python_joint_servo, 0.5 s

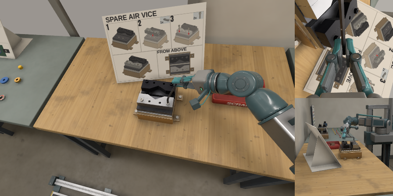R joints 50 97 92 92 38 -47 45, 651 -553 140, 82 -28 -50, 47 -15 87, 4. Torso joints 549. Base. Camera 610 -182 638, 23 -48 -84, -96 -24 -12
arm.servo_j([0.870, 1.686, 0.092, 0.092, 0.660, -0.822, 0.785])
arm.gripper.move(0.004)
torso.move(0.549)
base.move(0.000, 0.000, 0.000)

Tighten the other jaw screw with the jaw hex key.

arm.servo_j([0.830, 1.692, 0.078, 0.078, 0.436, -0.717, 1.068])
arm.gripper.move(0.000)
